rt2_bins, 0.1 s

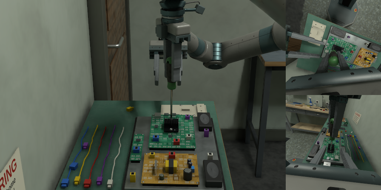R 554 -35 145, -3 88 -47, 100 4 0, 60. L 538 33 189, 0 1 -100, -51 86 1, 33. Base. Camera 497 1234 629, 10 -92 -39, -99 -10 -2

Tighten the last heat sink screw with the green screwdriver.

0 128 128 128 128 128 128 135 128 128 128 127 129 83 209 128 128 128
